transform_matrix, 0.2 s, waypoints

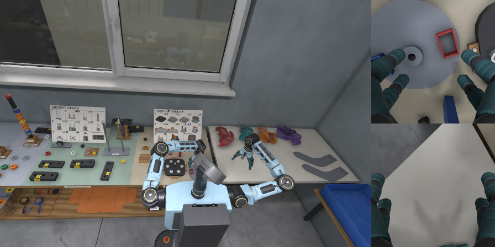R 378 -382 207, -1 0 -100, 65 76 -1, 112, tips 19 -66 131, 19 66 131, -19 66 131, -19 -66 131. L 443 -76 64, -3 0 -100, 33 94 0, 66, tips 19 41 131, 19 -41 132, -19 -41 131, -19 41 131. Base. Camera -457 186 1236, 76 -12 -64, -7 -99 10
right matrix: -0.763 0.646 -0.006 0.378 0.646 0.763 -0.003 -0.382 0.003 -0.006 -1.000 0.207; gripper: 0.112; thumb: 0.019 -0.066 0.131; index: 0.019 0.066 0.131; middle: -0.019 0.066 0.131; ring: -0.019 -0.066 0.131
left matrix: -0.942 0.334 -0.027 0.443 0.334 0.942 0.005 -0.076 0.027 -0.005 -1.000 0.064; gripper: 0.066; thumb: 0.019 0.041 0.131; index: 0.019 -0.041 0.132; middle: -0.019 -0.041 0.131; ring: -0.019 0.041 0.131
base: 0.000 0.000 0.000

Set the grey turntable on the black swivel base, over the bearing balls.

right matrix: -0.767 0.641 -0.004 0.378 0.641 0.767 0.000 -0.382 0.003 -0.003 -1.000 0.207
left matrix: -0.979 0.078 -0.189 0.423 0.077 0.997 0.013 -0.105 0.189 -0.002 -0.982 0.062; gripper: 0.059; thumb: 0.019 0.038 0.131; index: 0.019 -0.037 0.132; middle: -0.019 -0.036 0.131; ring: -0.019 0.037 0.131
base: 0.000 -0.001 0.000
